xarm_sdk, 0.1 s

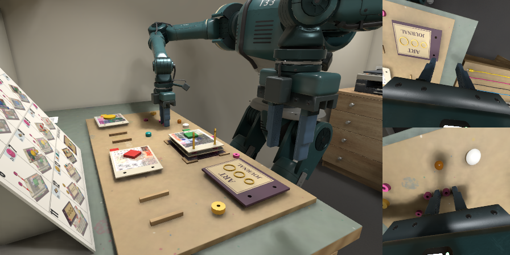R 372 -165 825, 0 -1 -100, -1 100 -1, 29. L 365 398 942, 0 0 -100, 1 100 0, 48. Base. Camera 664 649 1097, -42 -85 -32, -90 45 -1
right.set_servo_cartesian([372.2, -165.4, 824.9, -179.6, 0.2, -179.7])
right.set_gripper_position(223)
left.set_servo_cartesian([364.7, 398.4, 942.0, -179.9, 0.2, 179.6])
left.set_gripper_position(370)
base.move(0.0, 0.0, 0.0)

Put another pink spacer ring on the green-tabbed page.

right.set_gripper_position(115)
base.move(-0.2, -0.1, 0.0)
